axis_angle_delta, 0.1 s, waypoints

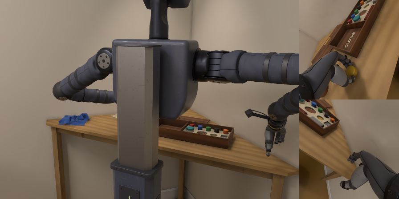R 291 -408 92, 0 0 -100, 100 0 0, 71, tips 15 4 124, 24 90 125, 6 90 125, -10 41 66, -21 39 60. L 407 274 21, 0 0 -100, -82 57 0, 29, tips 15 -23 124, 24 -67 126, 6 -67 125, -10 -40 61, -21 -40 55. Base. Camera -849 -402 550, 87 42 -24, 44 -90 1

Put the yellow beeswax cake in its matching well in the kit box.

right position: 0.1 0.0 0.0; rotation: -0.06 -0.05 -1.00 0.3; gripper: 7.0; thumb: 0.0 -0.1 0.0; index: 0.0 0.0 0.0; middle: 0.0 0.1 0.0; ring: 0.0 0.0 0.0; little: 0.0 0.0 0.0
left position: 0.0 0.0 0.0; gripper: 1.5; thumb: 0.1 -1.2 -0.2; index: -0.1 0.7 -0.2; middle: 0.0 0.4 -0.1; ring: 0.0 -0.1 -0.3; little: 0.0 0.0 -0.2
base: 0.0 0.0 0.0
